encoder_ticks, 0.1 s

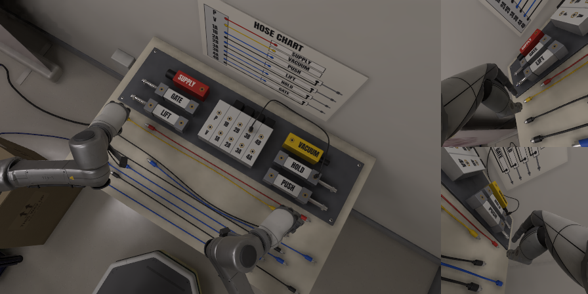R joints 29 28 -37 113 -15 -102 35, 636 -269 110, 14 -51 -85, 97 -8 21, 10, tips 15 32 134, 17 69 135, 7 47 80, -11 44 71. L joints 36 51 -44 118 19 -95 55, 639 318 110, 3 30 -95, -99 -11 -6, 9, tips 16 -32 134, 17 -69 135, 7 -47 80, -11 -43 71. Torso joints 789. Base. Camera 529 -104 1087, 20 12 -97, 51 -86 0
2380,2367,1623,3332,1877,887,2444,10,15,32,134,17,69,135,7,47,80,-11,44,71,2459,2630,1553,3389,2265,972,2677,9,16,-32,134,17,-69,135,7,-47,80,-11,-43,71,789,0,0,2048

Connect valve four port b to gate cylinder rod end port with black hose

2372,2368,1592,3321,1861,879,2426,10,15,31,134,16,69,136,7,47,81,-11,44,71,2447,2645,1491,3387,2183,968,2648,9,15,-32,134,16,-69,135,7,-47,80,-11,-43,71,789,0,0,2048
